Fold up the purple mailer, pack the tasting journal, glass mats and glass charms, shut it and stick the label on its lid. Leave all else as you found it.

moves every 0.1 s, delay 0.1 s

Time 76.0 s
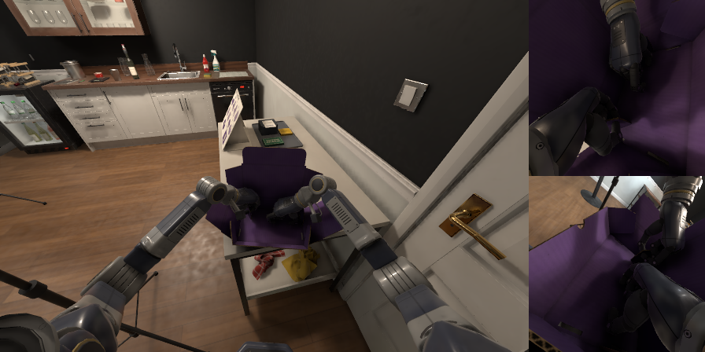C541 R520650350498600502400498509031t515516608i515580609m506544574r490541566l479539559e581615285 L489641358500600509422505438000t514464606i520450607m507455557r490457555l478459551e415616288 E503540

R500476497t501499502
R501457498499501500500i500500501
R503452498499503501500t500499499i501497498e510484509 L493521502494499499500
R507461495497507504500i501497497
R512471493496512507500
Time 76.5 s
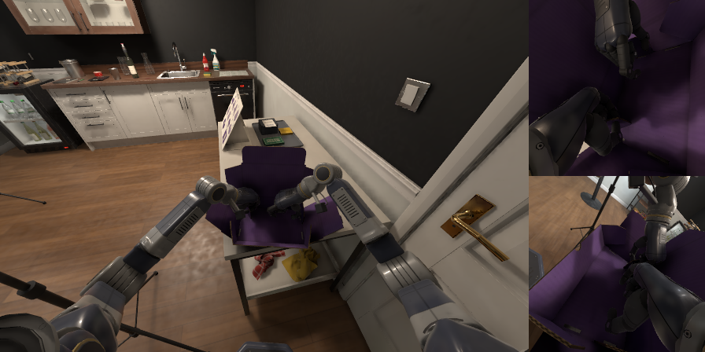C542 R521632346498600500401498512032t516514609i515580611m506544574r490541566l479539559e585610286 L489641358500600509422506438000t514464606i520451607m507455557r490457555l478459551e415615287 E503540

R514476492495515509500
R513477492494515509500
R513478491494515509500
R514479491495515509500
R515481491495516509500
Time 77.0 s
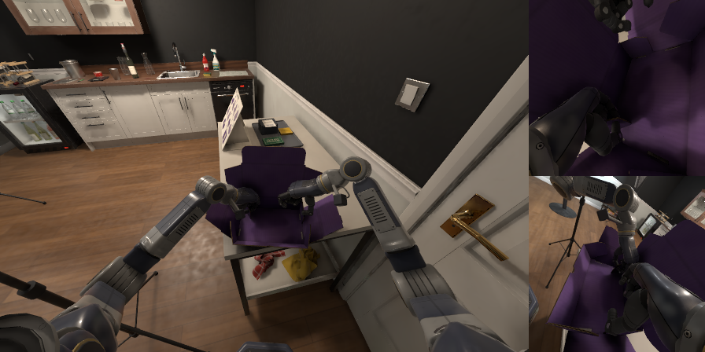C542 R529618340480598494410484540032t516514609i516579609m506544574r490541566l479539559e590615277 L489641358500600509422505438000t514464606i520451607m507455557r490457555l478459551e415616287 E503540

R516483492495516509500
R518486493495515509500
R521490493495515509500e506510479
R524495493494515509500
R526498493494515509500
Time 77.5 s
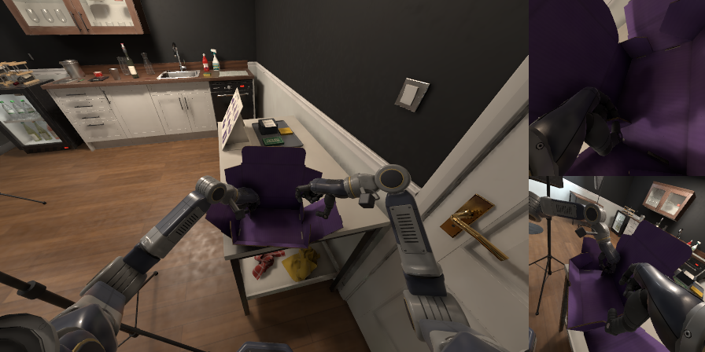C542 R540609334459591496432473568032t516514609i516579609m506544574r490541566l479539559e592621266 L488641358500600509422505438000t514464606i520450607m507455557r490457555l478459551e415615287 E503540

R527500494495515509500
R528501494495515509500
R528501494495515509500
R528501494495516508500
R528501494495516508500
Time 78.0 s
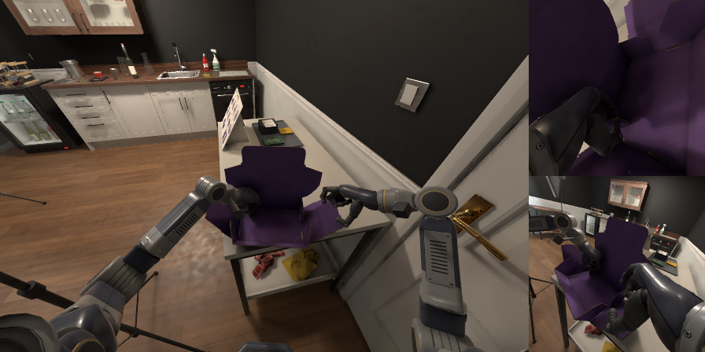C542 R554608329444583502457469585032t516514609i516579609m506544574r490541566l479539559e588629253 L488641358500600509422505438000t514464606i520450607m507455557r490457555l478459551e415615287 E503540

R528501494495515509500
R528501493495515509500
R527501493494515509500
R527501494494515509500
R525501495495514508500
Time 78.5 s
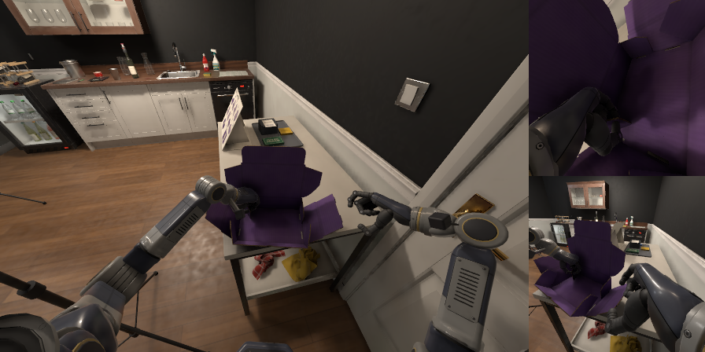C542 R570608324433573513490473596032t516514609i516579609m506544574r490541566l479539559e583633245 L488641358500600509422505438000t514464606i520450607m507455557r490457555l478459551e415615287 E503540

R515501497497509504500
R504501501499503501500
hold
hold
hold
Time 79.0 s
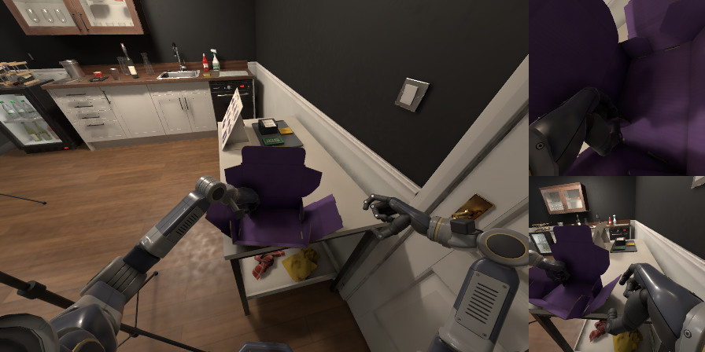C542 R575607323430569519502476597032t516514609i516579609m506544574r490541566l479539559e582634243 L488641358500600509422505438000t514464606i520450607m507455557r490457555l478459551e415615287 E503540

hold
R498502504
R497502505
Re502499498
hold
R498501503
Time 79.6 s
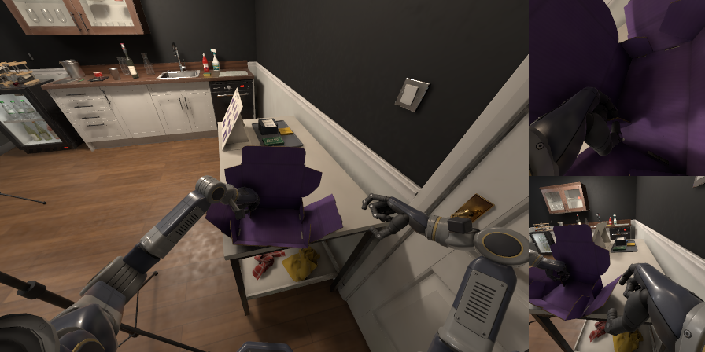C542 R575608323430569519502476597032t516514609i516579609m506544574r490541566l479539559e582634243 L488641358500600509422505438000t514464606i520450607m507455557r490457555l478459551e415615287 E503540

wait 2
Rt500499502i500502504m500500502r500500501
Rt502494510i500509512m499501517r500498510l500500502
Rt501485515i502519515m498519539r498507535l501498520
Rt499478512i504520510m498552546r496537552l498517544
Rt500482504i505515502m499555531r496563542l493553543
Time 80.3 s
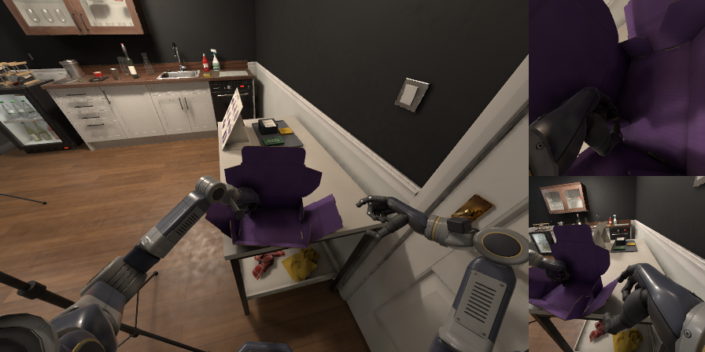C542 R575608323430569519502476597079t516495624i518602625m504577623r487560614l478545595e582634243 L488641358500600509422505438000t514464606i520450607m507455557r490457555l478459551e415615287 E503540

Rt499489499m500540510r497557519l491563521
Rt499495499m500519500r502526502l495541500
Rr502511498l500515495
Rl501508496
Rr500505499
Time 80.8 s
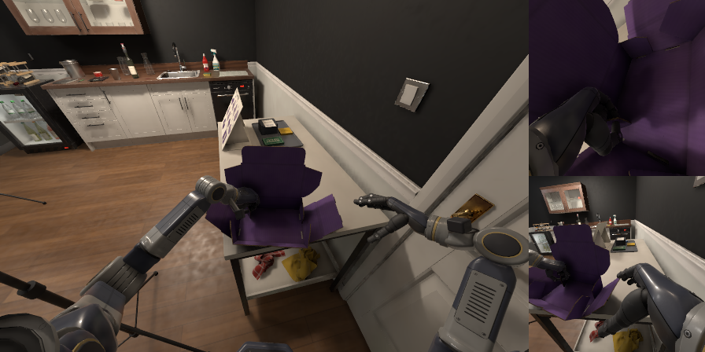C542 R575608323430569519502476597096t515487623i520603625m504606626r488606622l472602603e582634243 L488641358500600509422505438000t514464606i520450607m507455557r490457555l478459551e415615287 E503540

R499502503
R498519505499499500500
R497541507499499501500
R493549508500499501500
R490546507
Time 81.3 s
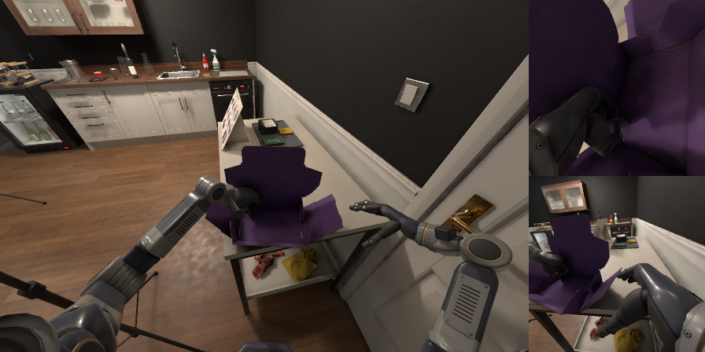C542 R573624325429568518501476597096t515488623i520603625m504606626r488607621l472604602e574637240 L488641358500600509422505438000t514464606i520450607m507455557r490457555l478459551e415615287 E503540

R485534506
R481522504
R479505503500501496500
R478490503500501493500
R478483504499502491500
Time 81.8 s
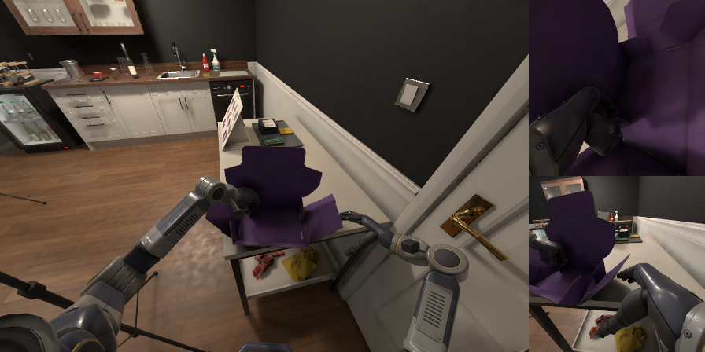C542 R565629326433572518500475597096t515488623i520603625m504606626r488607621l472604602e564639237 L488641358500600509422505438000t514464606i520450607m507455557r490457555l478459551e415615287 E503540

R477483504499502490500
R477486503500503486500
R476488503500504483500
R476489503500505482500i501504499
R476490503500504481500i501505499
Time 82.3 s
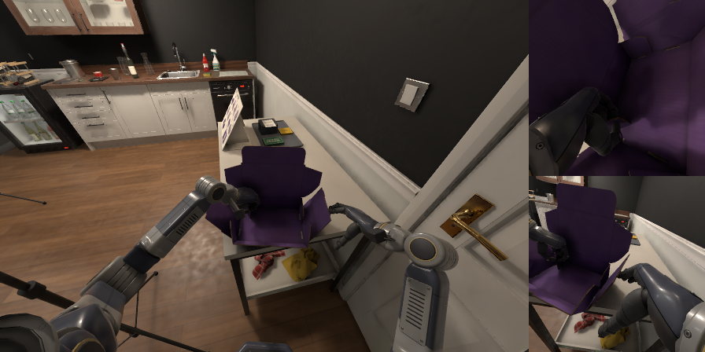C542 R554622327456587521501476597096t515488623i520603625m504606626r488607621l472604602e565639239 L488641358500600509422505438000t514464606i520450607m507455557r490457555l478459551e415615287 E503540

R476491503500504481500e514496512
R477493503500504482500i501503499e516495516
R478495503500504482500e515494522
R478497503500504482500e514493528
R477501504501504485500e507494523
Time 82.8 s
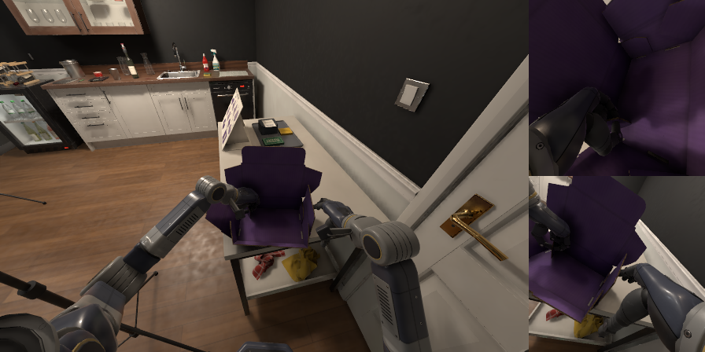C542 R543618327490597523500477597096t515488623i521607624m504606626r488607621l472604602e573636249 L488641358500600509422505438000t514464606i520450607m507455557r490457555l478459551e415615287 E503540

R476507504502503490500e499497512
R481513502504501495500i501500500e490505488
R487516500507500498500e476512462
R491517500509500500500i501498501
R491515501510501500500
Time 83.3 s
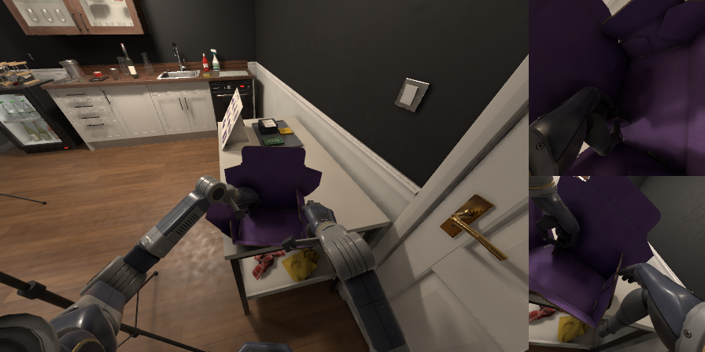C542 R535624327500594534501466594096t515488623i521611622m504606626r488607621l472604602e562639238 L488641358500600509422505438000t514464606i520450607m507455557r490457555l478459551e415615287 E503540

R491513502509504500500i501494502
R492514502508505499500i502493503e442487446
R493516501508505499500t500504502i501490504m500496500r500496500l500497502e458483454
R495513501t500512501i501483503m500488499r500488500l500491505e479489473
R498507503t501501501i500484503m500489500r500488500e495497494
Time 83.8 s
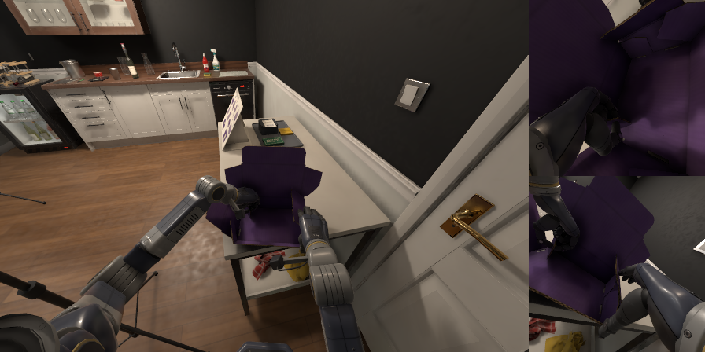C542 R532628328504587549508451587093t515492623i521603624m504598625r488598622l472599605e536634213 L489641359500600509422505438000t514464606i520451607m507455557r490457555l478459551e416615288 E503540

R500504505498500499500i500486501m500488500r500488500l500491504e502501504
R499505505i500485501m500488500r500488500l500490503
R499505505i501484501m500489500r500489500l500491502
R499504505497499500500i501485501m500495500r500495500l500494501
R499504506t499505501i501495501r500497500
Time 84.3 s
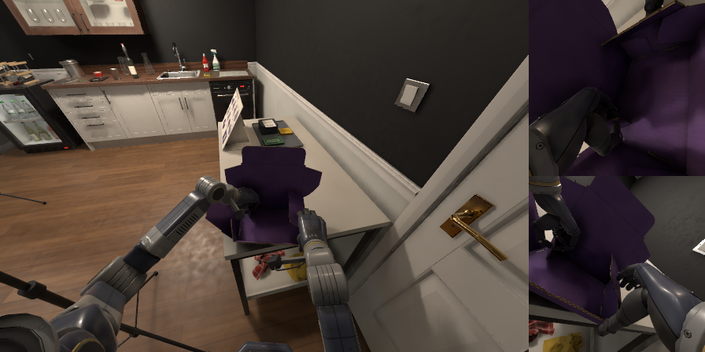C542 R532628329504588548507452587085t516488623i520592625m504584625r488584622l472586609e538636216 L488641358500600509422505438000t514464606i520451607m507455557r490457555l478459551e416615288 E503540

R499504506497499500500t500511503i501493501m500499500r500499500
R500504507497499500500t500514503i500493501m500498500r500498500l500498500
R500504508
R500504508498499500500
R500504508498498500500t500504500i501496500m500498500r500499500l500499500
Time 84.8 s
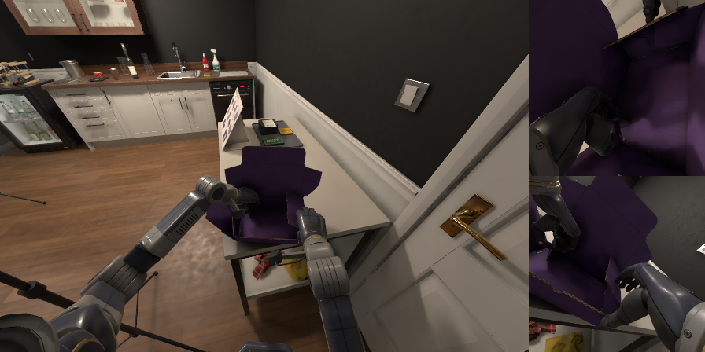C542 R532628331503588547506453588068t515501626i520587626m504582625r488582622l472583609e543638221 L488641359500600509422505438000t514464606i520451607m507455557r490457555l478459551e416615288 E503540

R500504508r500498500
R500505507499498500500t500504500i501497500m500498500l500498500
R500505507500498500500i501496500m500498500r500498500
R500504507501498500500t500504500m500498500r500498500l500498500
R500505508t500504500i500497500m500498500r500497500l500498500
